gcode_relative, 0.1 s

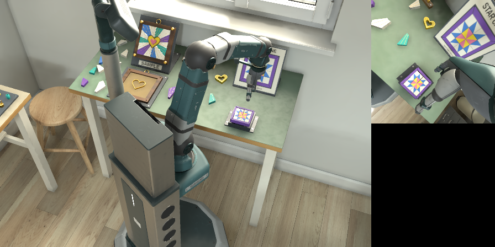R 454 21 901, -49 -34 -80, 66 46 -60, 70, tips 15 -11 123, 15 104 124, 6 43 74. Base. Camera -520 -737 2108, 42 51 -75, 76 -64 0

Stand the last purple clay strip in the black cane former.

G91 G1 X3.9 Y-5.7 Z7.4 A0.0 B0.0 C0.0 S70.6
